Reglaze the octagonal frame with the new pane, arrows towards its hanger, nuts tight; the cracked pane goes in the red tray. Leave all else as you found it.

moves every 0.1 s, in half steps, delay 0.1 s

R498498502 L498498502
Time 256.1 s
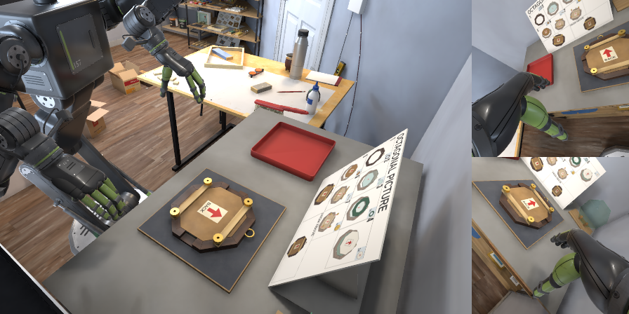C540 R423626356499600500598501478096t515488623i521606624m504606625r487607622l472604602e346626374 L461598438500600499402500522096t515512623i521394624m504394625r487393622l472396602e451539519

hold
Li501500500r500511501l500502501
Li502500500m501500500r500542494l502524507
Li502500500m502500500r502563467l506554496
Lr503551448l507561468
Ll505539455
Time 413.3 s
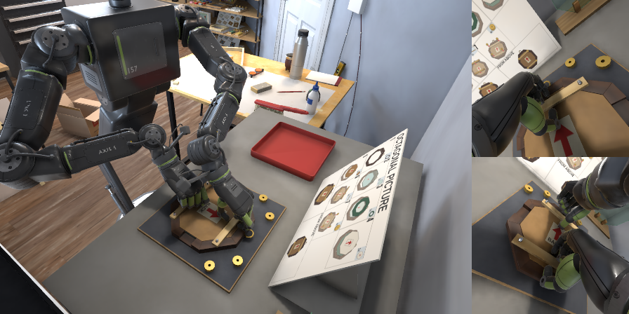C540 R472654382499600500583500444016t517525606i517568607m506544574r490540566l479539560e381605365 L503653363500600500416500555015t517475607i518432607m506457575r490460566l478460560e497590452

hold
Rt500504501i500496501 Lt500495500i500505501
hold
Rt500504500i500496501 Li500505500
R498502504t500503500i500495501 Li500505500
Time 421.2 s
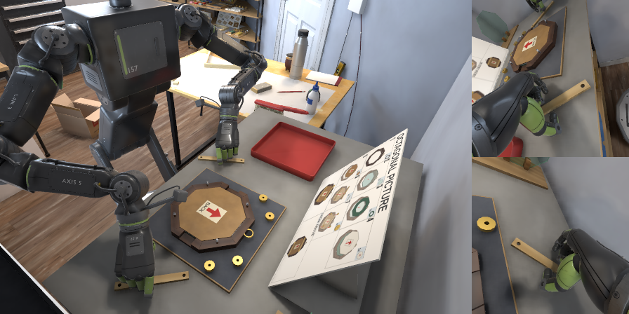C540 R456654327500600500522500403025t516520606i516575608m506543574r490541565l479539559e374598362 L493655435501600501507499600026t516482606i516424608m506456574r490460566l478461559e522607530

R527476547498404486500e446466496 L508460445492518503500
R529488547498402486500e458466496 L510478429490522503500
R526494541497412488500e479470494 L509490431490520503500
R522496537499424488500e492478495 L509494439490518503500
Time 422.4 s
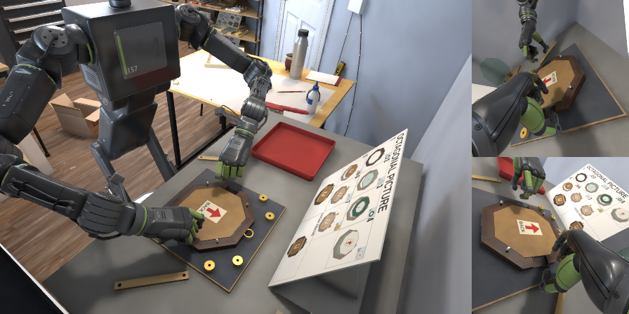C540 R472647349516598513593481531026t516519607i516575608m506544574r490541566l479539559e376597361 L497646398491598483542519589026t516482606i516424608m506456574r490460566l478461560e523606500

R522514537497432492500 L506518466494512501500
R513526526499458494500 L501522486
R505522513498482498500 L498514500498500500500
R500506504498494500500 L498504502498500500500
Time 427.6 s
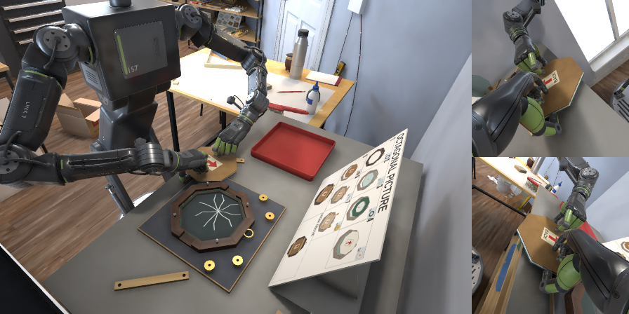C540 R471657416517597518569475568026t516519606i516575608m506544574r490541566l479539559e377609368 L495656439484597482564524573026t516482607i516424608m506456574r490460566l478461560e521605537

Lt500497498
Rt500502498
R502496504t501502498 L494494497t501497498
R498496502 L496494500
R496496500500502500500 L498496502
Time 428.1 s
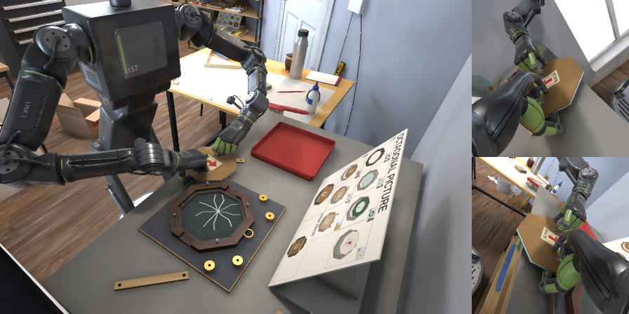C540 R471657416518597519569474568026t517519606i516575608m506544574r490541566l479539559e376609368 L495656439484597481564525573026t518481606i516424608m506456574r490460566l478461560e521605538

R494496497t501501499 L502496504t500498498
R492494495 L503494506
R493492493 L505494509t499501500
R493486493t499498501 L505488509t498503502
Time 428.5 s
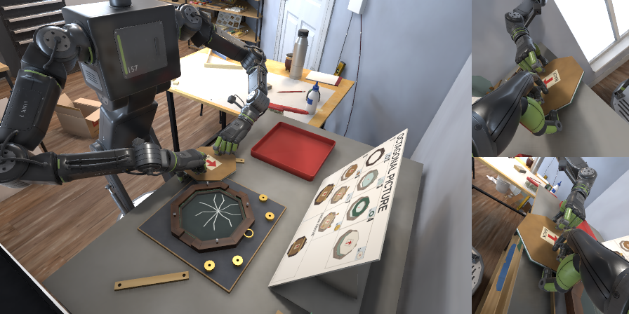C540 R470656415518597518569475567024t518521605i516575608m506544574r490541566l479539559e375608367 L495656440484597481564525573023t518478605i516424608m506456574r490460566l478461560e521605539

R496478496 L503478506
R498466500t498498501 L500464502
R498456500 L498456500
R500446482498498500500 L500446484502498500500
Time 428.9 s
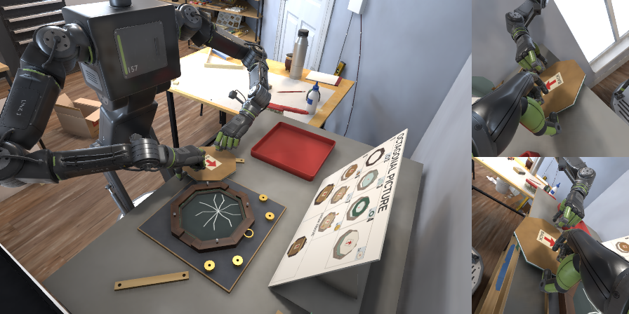C540 R469651414518597518569474567026t517519606i516575608m506544574r490541566l479539559e374606366 L496650441484597481564525573026t516481606i516424608m506456574r490460566l478461560e521603540

R506440458498496502500 L500438462502496498500
R512456427496496504500 L504454430504492496500
R515484399493494505500 L505484402507488495500e519508401
R516502385493492507500 L504502388509486495500
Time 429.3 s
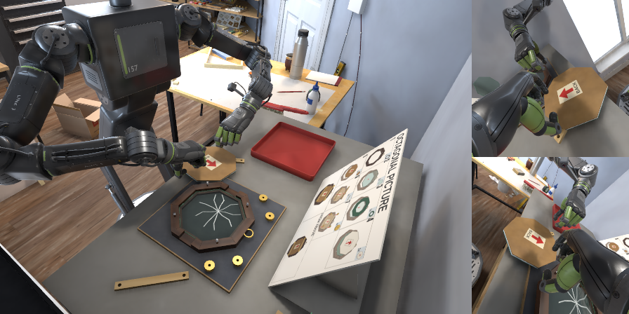C540 R471641402516597516568478570026t516518606i516575608m506544574r490541566l479539559e375601363 L497641430486597483561522576026t516481606i516424608m506456574r490460566l478461560e525601532

R519504383493494507500 L504506386509486495500
R518504385493494505500 L504506388507486493500
R518504387493492505500e551484493 L506504390507486493500
R518510393491492507500e559480494 L505510396507488493500
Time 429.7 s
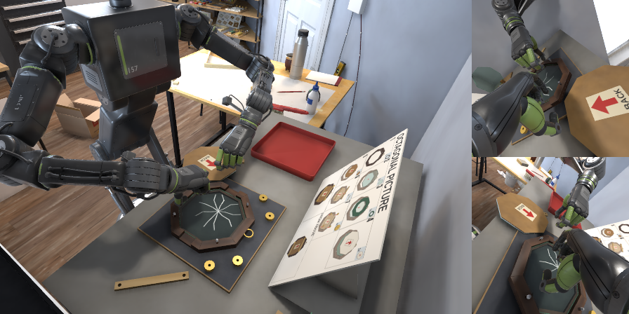C540 R475643377510599513565484574026t516518606i516575608m506544574r490541566l479539559e382598362 L498642405491599488553515583026t516481606i516424608m506456574r490460566l478461560e525603507

R517516399491494507500 L504520404505488494500
R511530431 L503532436502492496500
R505542468 L501540470
R500534496496500502500 L498532496498498498500
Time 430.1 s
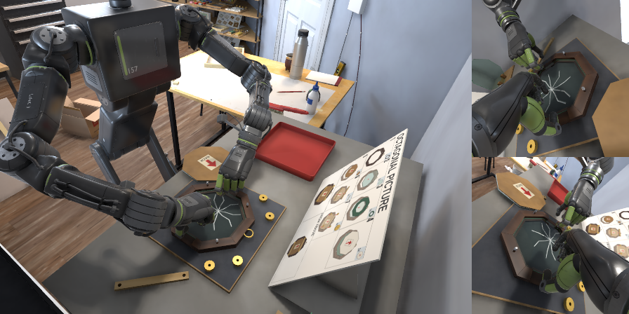C540 R477649358506599510563489577026t516518606i516575608m506544574r490541566l479539559e393596361 L499648388495600492548510587026t516481606i516424608m506456574r490460566l478461560e520603488

R500512504 L500514504
R500500504498500500500
hold
hold
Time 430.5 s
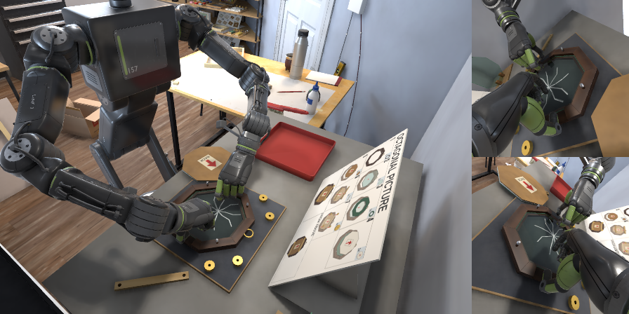C540 R477652358505600508562490578026t516518606i516575608m506544574r490541566l479539559e395598362 L499651388495600491548510587026t516481606i516424608m506456574r490460566l478461560e519605487

R502506504 L498506500
R501516506 L496516500
R501520506 L496520500
R501516506 L498516500
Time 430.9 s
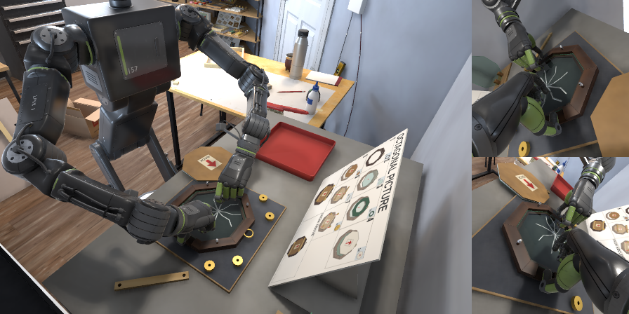C540 R478654358506599508562490577026t516518606i516575608m506544574r490541566l479539559e395598363 L499653387495600491548510587026t516481606i516424608m506456574r490460566l478461560e518606487

R500510504 L500510502500500500500
R500504504 L498504502
R501502506 L496504500
R505502511 L494504495t500501500
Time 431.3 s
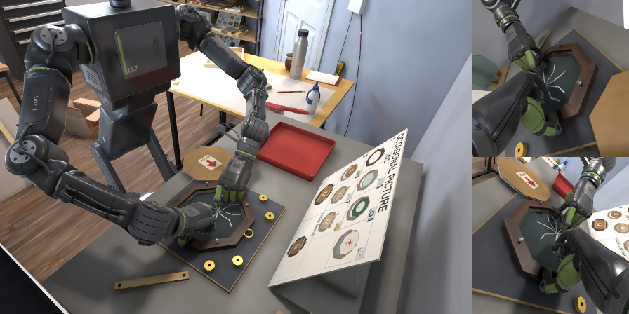C540 R478656358506600508563490577026t516519606i516575608m506544574r490541566l479539559e396599363 L498655387496600491548510587026t516481606i516424608m506456574r490460566l478461560e517607486

R507502513t501500501 L493504493
R506502515 L493504491
R505502513 L493502493
R505502513 Lt501499500
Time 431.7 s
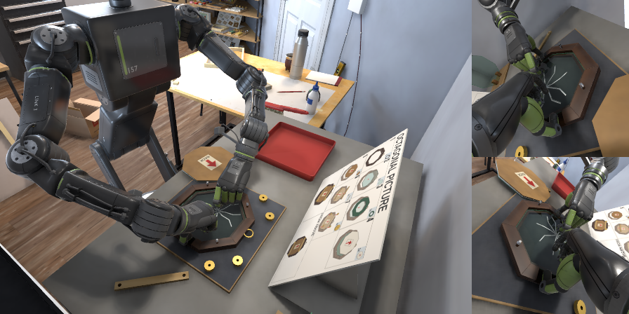C540 R479656360505600507563491577028t516517607i516575608m506544574r490541566l479539559e396600363 L498655385496600492548509587028t516484607i516424608m506456574r490460566l478461560e517607484

R503498510 L494498497t501498500
R503492510t501502499 L494492497t501497500
R503480510t501503499 L494480497
R503468510 L492468499t500496499
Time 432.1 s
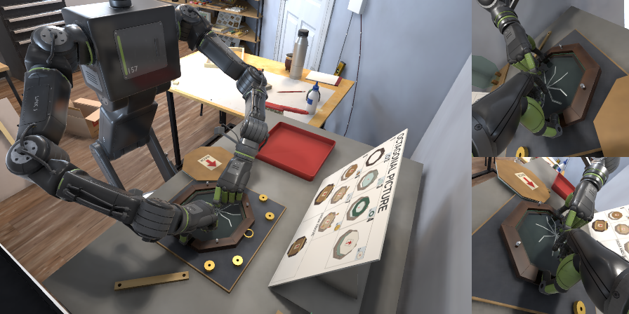C540 R479656360505600508563491577029t517516608i516575608m506544574r490541566l479539559e396600363 L498655385496600492548509587029t517484608i516424608m506456574r490460566l478461560e517606484

R503458510t500504498 L494456499e510480497
R501454508 L494452501t499494497e511478495
R503456508t500505497 L494456499e509480493
R503462508t500505497 L494462499
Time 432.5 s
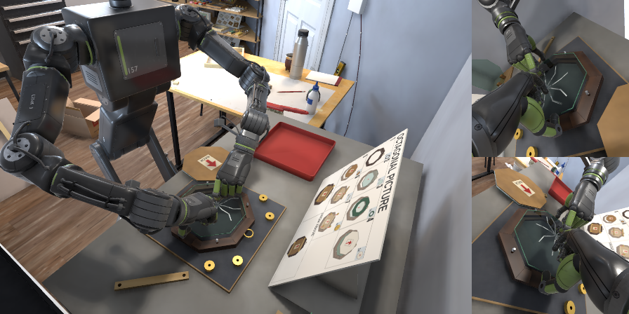C540 R479648360505600508563491577028t517516608i516575608m506544574r490541566l479539559e395597362 L498647385496600492548509587028t517484608i516424608m506456574r490460566l478461560e519603484

R505474511 L494472497t500494497
Rt500505497
hold
Rt500505496 Lt500495496
Rt500506496
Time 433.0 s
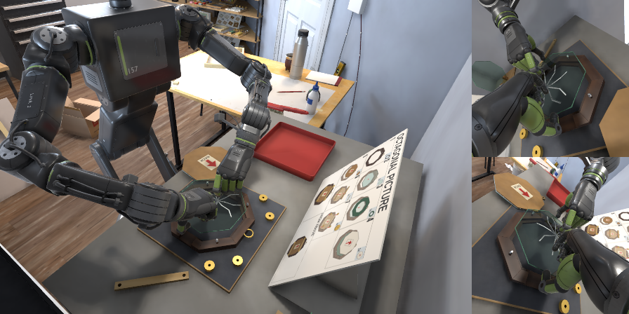C540 R479645359505600508563491577028t517517607i516575608m506544574r490541566l479539559e394595361 L498644385496600492548509587027t516483607i516424608m506456574r490460566l478461560e520601484

Lt500494496 B499503494
Lt500495496 B496510482
R506492515 B493520465
B491528450
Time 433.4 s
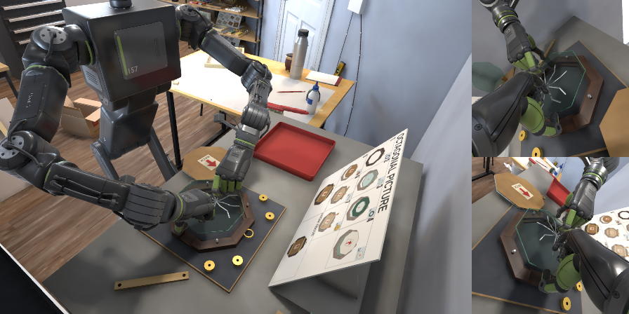C540 R476645359505600508564491576026t517518607i516575608m506544574r490541566l479539559e392595363 L496644385496600492550509586026t517482607i516424608m506456574r490460566l478461560e521601484

B489535439
Rt499504496 B488539433
B488539431
Lt500496496 B489536435
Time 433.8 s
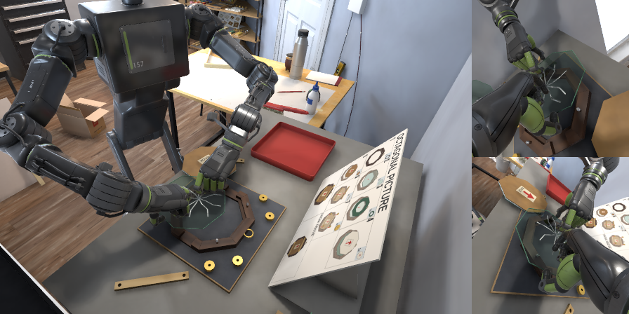C540 R461644363506600506576491564026t517518607i516575608m506544574r490541566l479539559e379595381 L485644386494600493564509577026t517481607i516424608m506456574r490460566l478461560e526601479

B490533442
B492526454
B494518468
B497508485
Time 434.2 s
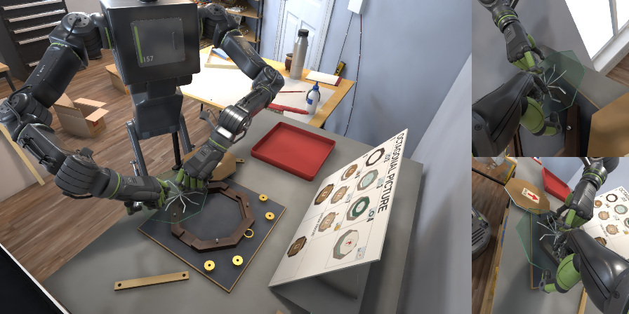C540 R448645369507600505586491551026t517519606i516575608m506544574r490541566l479539559e369595402 L475644387493600494575509565026t517481606i516424608m506456574r490460566l478461560e530601472

Lt499496496
hold
hold
hold
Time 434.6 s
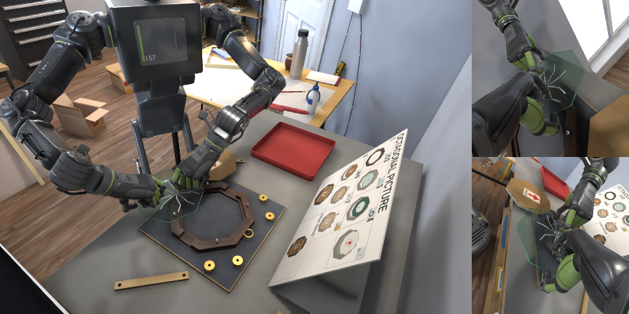C540 R444645370508600505588491547026t517519606i516575608m506544574r490541566l479539559e368595405 L473644388493600494578509562026t517481606i516424608m506456574r490460566l478461560e531601470

Rt500503496 Lt500497496
hold
hold
Rt500503496
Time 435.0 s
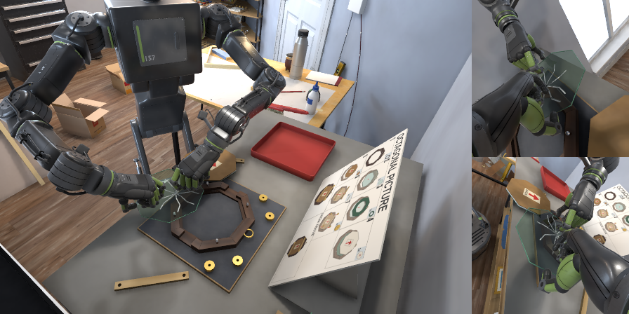C540 R444645371508600505588491547026t517519606i516575608m506544574r490541566l479539559e367595405 L473644388493600494578509562026t518481606i516424608m506456574r490460566l478461560e531601471

hold
Lt500497497
R515494514t500503497 L490492501
R526494521 L501492508
